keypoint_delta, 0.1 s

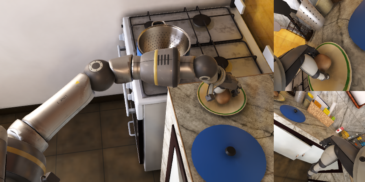R -89 649 129, 0 100 0, 99 0 -12, 81, tips 13 -10 103, 18 89 104, 3 90 105, -11 90 102, -24 88 86. L 270 815 609, -2 98 18, -99 0 -13, 63, tips 13 -1 104, 18 -77 105, 3 -77 105, -11 -78 102, -22 -76 91. Camera 1761, -2 79 61, 100 3 0

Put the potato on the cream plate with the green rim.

R500500500 L499491500496500500504500501t500499500i500500500m500500500r500500500l499497499
